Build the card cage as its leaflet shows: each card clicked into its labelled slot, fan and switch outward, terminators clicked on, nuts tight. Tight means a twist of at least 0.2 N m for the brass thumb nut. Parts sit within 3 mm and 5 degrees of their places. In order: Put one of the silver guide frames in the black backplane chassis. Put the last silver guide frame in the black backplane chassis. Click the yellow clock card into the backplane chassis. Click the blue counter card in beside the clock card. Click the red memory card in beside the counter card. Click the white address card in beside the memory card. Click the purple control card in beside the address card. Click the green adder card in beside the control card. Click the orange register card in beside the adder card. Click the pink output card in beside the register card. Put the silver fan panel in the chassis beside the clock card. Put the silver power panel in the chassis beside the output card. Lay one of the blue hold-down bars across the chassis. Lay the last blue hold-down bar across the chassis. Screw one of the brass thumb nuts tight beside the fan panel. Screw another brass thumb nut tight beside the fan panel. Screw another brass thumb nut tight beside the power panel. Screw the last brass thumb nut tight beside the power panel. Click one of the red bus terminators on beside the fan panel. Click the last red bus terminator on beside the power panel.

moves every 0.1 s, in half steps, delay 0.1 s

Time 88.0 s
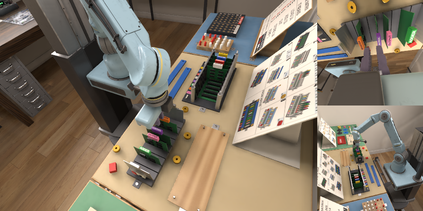C550 R488611327502600503453504412014e447514379

R494522492
hold
R500502500
hold
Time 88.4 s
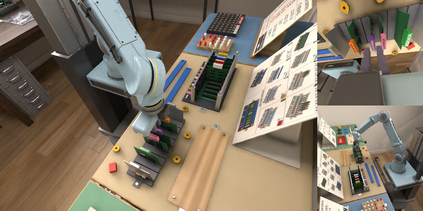C550 R487614326502600503453504412014e447515378

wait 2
R500508500
R500516500
R502522500
R502526500
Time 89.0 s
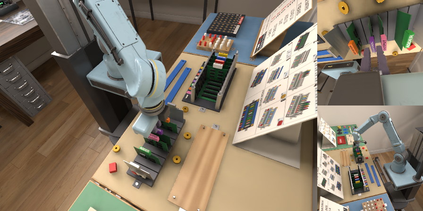C550 R487616326502600503453504412014e447516377

R500524500
R499518498
R500508500
R500502500
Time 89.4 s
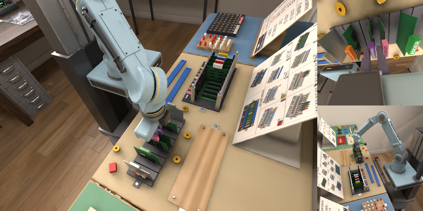C550 R487621326502600503453504412014e448518374

hold
hold
R500500500502500500486
hold
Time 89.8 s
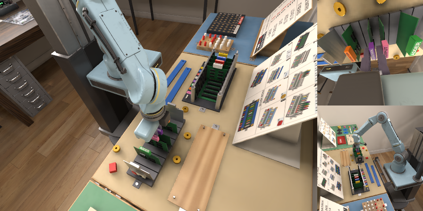C550 R487621326502600504453504412013e448518374

hold
hold
hold
hold
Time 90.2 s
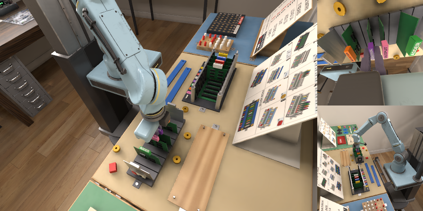C550 R487621326501600504453504412009e448518374

R500492500
R500480500
R500460500498500500500
R500444498496500501500
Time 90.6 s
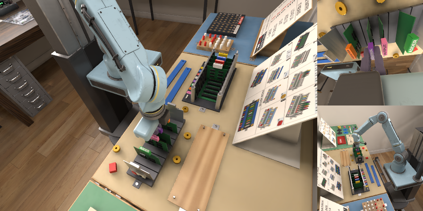C550 R487618326501600504453504412008e448518375

R500430498495500503500e489476537
R500420498495500503500
R500416500
R505422505
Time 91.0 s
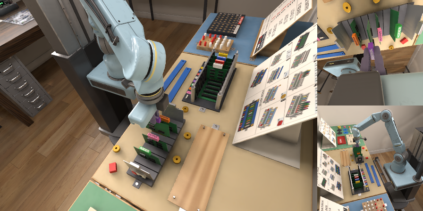C550 R487602326500600500453500412008e446512383

R518440521
R536464541
R552486559
R566496571
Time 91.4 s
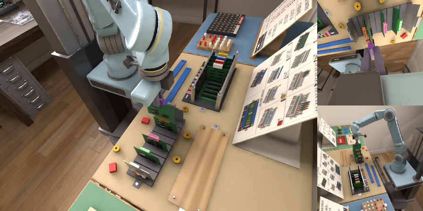C550 R492591332500600500453500412008e447508391

R571498580
R573500583
R571500580
R573500581
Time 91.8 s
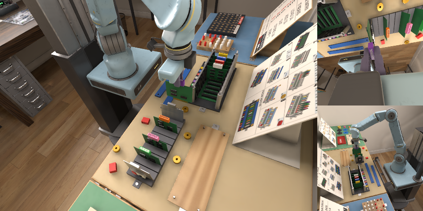C550 R510591352500600500453500412008e454505399

R571500582e523498514
R571500582
R571500580
R575500583
